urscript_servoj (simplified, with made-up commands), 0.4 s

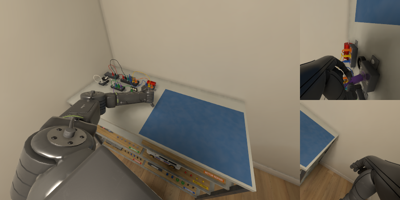R joints 118 113 -93 133 85 -78 20, 343 -420 309, 1 0 -100, 100 1 1, 81, tips 13 -10 103, 18 89 104, 3 90 105, -11 90 102, -24 88 86. L joints 46 51 -68 78 2 -67 45, 585 467 47, -2 71 -70, -98 -14 -12, 2, tips 13 -28 91, 16 -48 92, 6 -37 53, -8 -34 49, -18 -34 44. Torso joints 802. Base. Head 37 46. Camera 116 47 623, 56 42 -72, 60 -80 0
right: servoj([2.0529, 1.9759, -1.6284, 2.3205, 1.4780, -1.3679, 0.3453])
right: rq_move(0)
right: set_thumb([0.013, -0.010, 0.103])
right: set_index([0.018, 0.089, 0.104])
right: set_middle([0.003, 0.090, 0.105])
right: set_ring([-0.011, 0.090, 0.102])
right: set_little([-0.024, 0.088, 0.086])
left: servoj([0.8083, 0.8923, -1.1889, 1.3622, 0.0300, -1.1742, 0.7908])
left: rq_move(248)
left: set_thumb([0.013, -0.028, 0.091])
left: set_index([0.016, -0.048, 0.092])
left: set_middle([0.006, -0.037, 0.053])
left: set_ring([-0.008, -0.034, 0.049])
left: set_little([-0.018, -0.034, 0.044])
set_torso([0.802])
set_base([0.000, 0.000, 0.0000])
set_head([0.6379, 0.7987])

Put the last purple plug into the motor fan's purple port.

right: servoj([2.0525, 1.9717, -1.6292, 2.3187, 1.4770, -1.3678, 0.3477])
left: servoj([0.8391, 0.8589, -1.1909, 1.3147, 0.0960, -1.1759, 0.7029])
left: rq_move(255)
left: set_thumb([0.019, -0.049, 0.078])
left: set_index([0.019, -0.029, 0.078])
left: set_ring([-0.008, -0.034, 0.048])
set_base([0.000, 0.000, -0.0001])
